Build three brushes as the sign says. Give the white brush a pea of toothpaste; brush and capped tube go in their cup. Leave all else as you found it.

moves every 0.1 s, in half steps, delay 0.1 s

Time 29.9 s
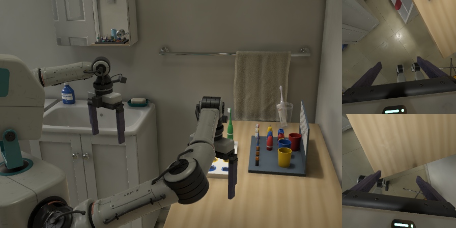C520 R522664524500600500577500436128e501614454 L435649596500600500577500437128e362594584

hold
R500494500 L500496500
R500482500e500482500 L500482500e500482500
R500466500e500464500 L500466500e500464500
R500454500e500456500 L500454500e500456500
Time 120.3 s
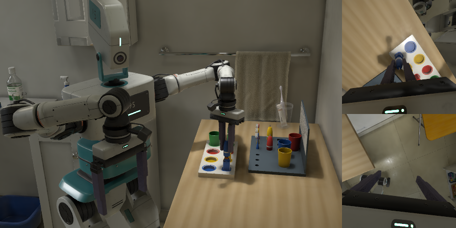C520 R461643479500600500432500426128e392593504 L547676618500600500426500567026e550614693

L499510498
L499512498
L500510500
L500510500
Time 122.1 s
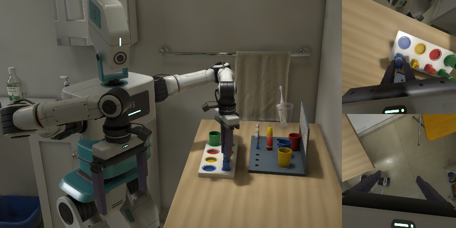C520 R461643479500600500432500426128e392593504 L547680617500600500480500598026e551617692

L500500500499548498500e498496501
L500500500499536498500
L500500500500536500500
L502500499500536500500
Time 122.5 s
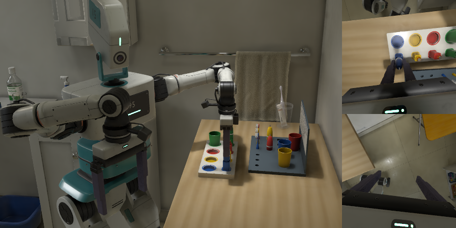C520 R460642479500600500432500426128e392593504 L547680617500600500519500598026e551616692

L500500500500540500500
L500500500500564500500
L500500500499586498500
L500500500500574500500
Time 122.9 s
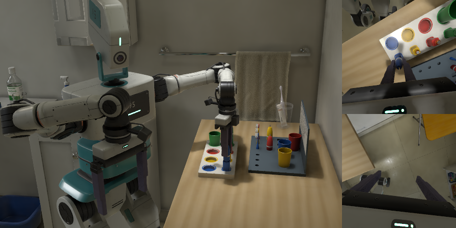C520 R461643479500600500432500426128e392593504 L547680617500600500558500582026e551617692

L502500499500550500500e500496500
L500500500500538500500
L500500500500534500500
L500500500500534500500
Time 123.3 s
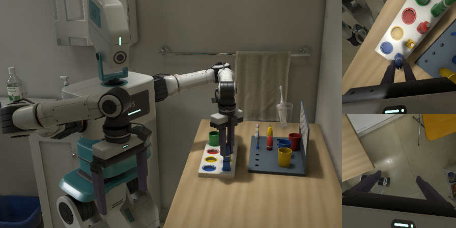C520 R461642479500600500432500426128e392593504 L547680617500600500585500553026e551617692

L500500500500540500500
L500500500500566500500
L500500500500588500500
L500500500500574500500
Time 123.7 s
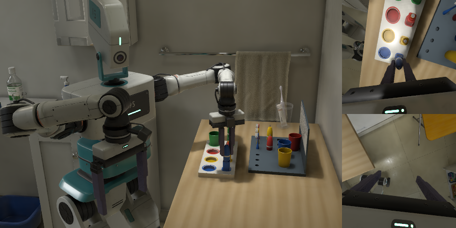C520 R461643479500600500432500426128e392593504 L547680617500600500599500513026e551618692

L500500500500548500500e498494501
L500500500500536500500
L500500500500534500500
L500500500500536500500
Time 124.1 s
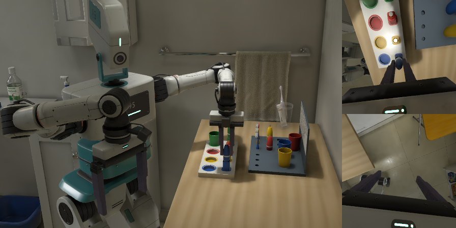C520 R460643479500600500432500426128e392594504 L547680617501600500597500475026e551617692

L500500500500540500500
L500500500500564500500
L500500500500588500500
L500500500500574500500
